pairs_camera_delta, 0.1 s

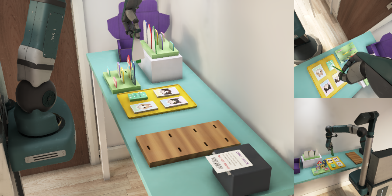R -35 -224 1470, 37 92 -8, -44 26 86, 0, tips 15 47 121, 18 60 109, 6 44 74. Base. Camera 714, -4 -89 -45

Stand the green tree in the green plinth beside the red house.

position x=-18 y=-25 z=+52 rotation rx=-0.7 ry=-17.4 rz=-8.9 thumb thumb_x=+2 thumb_y=+7 thumb_z=-3 index index_x=+0 index_y=-3 index_z=-1 middle middle_x=+0 middle_y=+0 middle_z=+0 | base forward=+0 left=+0 turn_left=+0.0
